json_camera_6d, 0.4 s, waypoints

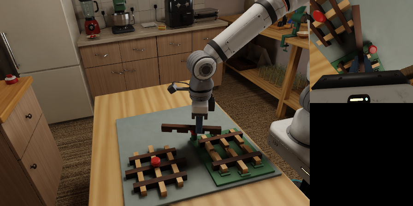R 149 84 717, 8 86 51, 18 -51 84, 15. Base. Camera 554, -9 -86 -51
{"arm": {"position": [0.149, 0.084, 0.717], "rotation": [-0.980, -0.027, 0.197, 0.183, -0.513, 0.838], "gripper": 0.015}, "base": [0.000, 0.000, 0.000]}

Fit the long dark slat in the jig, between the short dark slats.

{"arm": {"position": [0.256, 0.102, 0.695], "rotation": [-0.975, 0.177, -0.131, -0.202, -0.480, 0.854], "gripper": 0.000}, "base": [0.000, 0.000, 0.000]}
